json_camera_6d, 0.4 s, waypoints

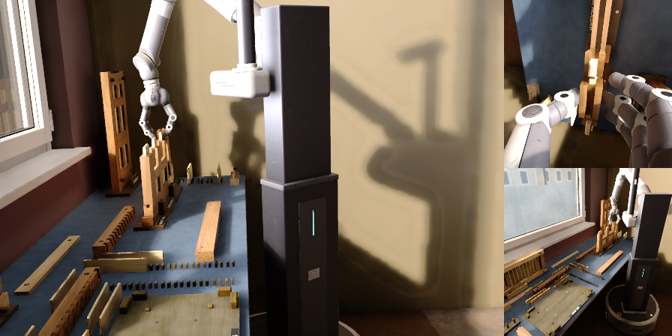R -359 -149 2003, 18 96 22, -98 19 -2, 25, tips 0 -21 178, 30 38 178, 0 27 177, -30 39 178. Base. Camera 529, -4 -98 -21
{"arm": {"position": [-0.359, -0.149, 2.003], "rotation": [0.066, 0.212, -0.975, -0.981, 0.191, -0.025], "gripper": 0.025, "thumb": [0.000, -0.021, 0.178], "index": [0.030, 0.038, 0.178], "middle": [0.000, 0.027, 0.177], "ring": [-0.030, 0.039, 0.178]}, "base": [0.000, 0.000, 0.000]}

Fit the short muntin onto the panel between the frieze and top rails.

{"arm": {"position": [-0.358, -0.141, 2.004], "rotation": [0.089, 0.209, -0.974, -0.979, 0.197, -0.047], "gripper": 0.010, "thumb": [0.000, -0.008, 0.174], "index": [0.030, 0.039, 0.178], "middle": [0.000, 0.010, 0.171], "ring": [-0.030, 0.039, 0.178]}, "base": [0.000, 0.000, 0.000]}
